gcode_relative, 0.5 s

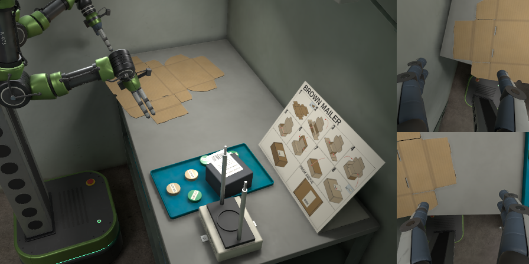R 425 -175 924, 32 -9 -94, 7 -99 12, 126, tips 0 -75 146, 12 74 147, -12 74 147. L 371 317 963, 29 15 -95, 14 -98 -11, 126, tips 0 75 145, 12 -74 147, -12 -74 147. Base. Camera 203 -1356 1814, 27 71 -66, 94 -35 0

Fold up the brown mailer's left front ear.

T1 G91 G1 X-2.2 Y-2.3 Z0.5 A0.0 B-0.2 C0.0 S126.1
T2 G91 G1 X-2.0 Y-2.5 Z1.4 A0.0 B-0.2 C0.0 S126.1
M100 (base) 6.3 4.7 0.9
